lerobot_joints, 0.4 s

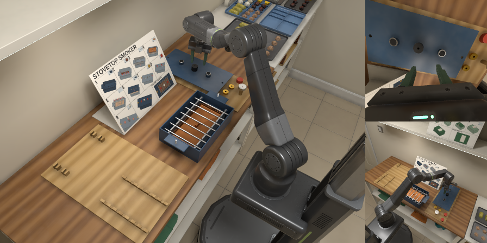R joints 26 54 47 0 79 46, 626 -351 124, 0 1 -100, -95 -30 0, 52. Torso joints 396. Base. Camera 95 743 1036, 31 -58 -75, -84 -54 7
{"j1.pos": 26.3, "j2.pos": 54.1, "j3.pos": 47.2, "j4.pos": 0.2, "j5.pos": 78.9, "j6.pos": 46.0, "grip.pos": 47, "t1.pos": 395.7, "forward.pos": 0.0, "left.pos": 0.0, "turn_left.pos": 0.0}

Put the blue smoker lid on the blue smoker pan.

{"j1.pos": 27.5, "j2.pos": 61.4, "j3.pos": 36.0, "j4.pos": 0.2, "j5.pos": 82.6, "j6.pos": 60.3, "grip.pos": 47, "t1.pos": 395.7, "forward.pos": 0.0, "left.pos": 0.2, "turn_left.pos": 0.0}
